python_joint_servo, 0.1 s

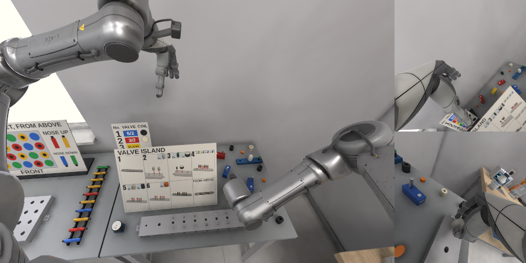R joints 75 31 -120 122 62 -92 -162, 431 -171 62, 0 0 -100, 17 -99 0, 21, tips 15 31 134, 26 69 135, 7 68 136, -10 44 71. L joints 78 66 -46 133 73 -99 79, 570 185 539, 0 0 -100, -100 0 0, 104, tips 9 10 133, 25 -112 135, 6 -113 135, -11 -113 131. Torso joints 914. Base. Head 11 43. Camera 138 16 768, 71 13 -69, 18 -98 0
right.servo_j([1.308, 0.546, -2.088, 2.134, 1.081, -1.599, -2.824])
right.gripper.move(0.021)
right.move_thumb(0.015, 0.031, 0.134)
right.move_index(0.026, 0.069, 0.135)
right.move_middle(0.007, 0.068, 0.136)
right.move_ring(-0.010, 0.044, 0.071)
left.servo_j([1.365, 1.150, -0.795, 2.321, 1.281, -1.732, 1.385])
left.gripper.move(0.104)
left.move_thumb(0.009, 0.010, 0.133)
left.move_index(0.025, -0.112, 0.135)
left.move_middle(0.006, -0.113, 0.135)
left.move_ring(-0.011, -0.113, 0.131)
torso.move(0.914)
base.move(0.000, 0.000, 0.000)
head.move(0.184, 0.753)

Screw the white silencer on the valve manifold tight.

right.servo_j([1.308, 0.547, -2.085, 2.132, 1.088, -1.600, -2.821])
right.gripper.move(0.016)
right.move_thumb(0.015, 0.030, 0.134)
right.move_index(0.026, 0.064, 0.135)
right.move_middle(0.007, 0.062, 0.136)
